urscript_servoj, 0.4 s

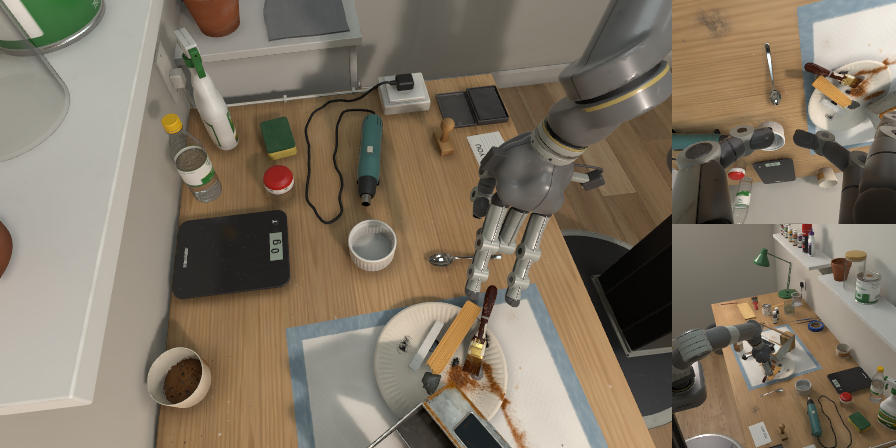R joints 72 48 91 134 -90 62 -33, 503 13 159, 29 2 -96, 18 98 7, 22, tips 0 -24 158, 30 123 159, 0 21 160, -30 123 159. Torso joints 700. Camera 730 333 742, -1 -52 -86, -99 11 -5
servoj([1.2645, 0.8366, 1.5857, 2.3428, -1.5624, 1.0799, -0.5803])
rq_move(219)
set_thumb([0.000, -0.024, 0.158])
set_index([0.030, 0.123, 0.159])
set_middle([0.000, 0.021, 0.160])
set_ring([-0.030, 0.123, 0.159])
set_torso([0.700])

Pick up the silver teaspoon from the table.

servoj([1.2375, 0.8694, 1.5259, 2.3447, -1.5309, 1.1266, -0.9106])
rq_move(218)
set_index([0.030, 0.125, 0.156])
set_middle([0.000, 0.022, 0.159])
set_ring([-0.030, 0.125, 0.156])
